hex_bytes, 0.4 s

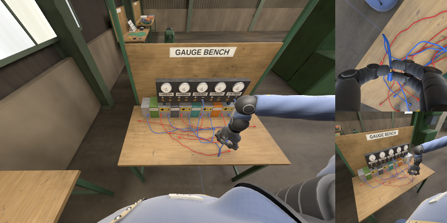R 379 700 358, 12 99 10, -60 -1 80, 2, tips 0 -14 159, 15 9 159, -15 13 160. Base. Camera 882, 0 73 68, 100 1 0

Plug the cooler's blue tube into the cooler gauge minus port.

B7FB736E07B47FA5DFFFF8007D882780083382380082681B800800800
